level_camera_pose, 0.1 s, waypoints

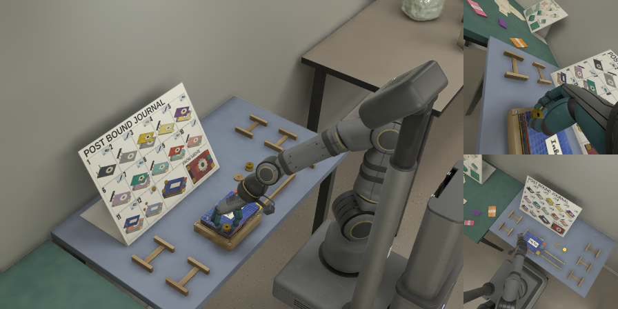R 31 1201 1123, 0 100 0, -100 0 -9, 16, tips 13 26 104, 18 55 105, 3 55 105. Base. Camera 1264, 2 64 76, 100 -4 0
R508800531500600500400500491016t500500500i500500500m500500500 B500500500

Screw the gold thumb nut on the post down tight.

R507800531501600500420500560002t501511496i500492497m500495498 B501500500
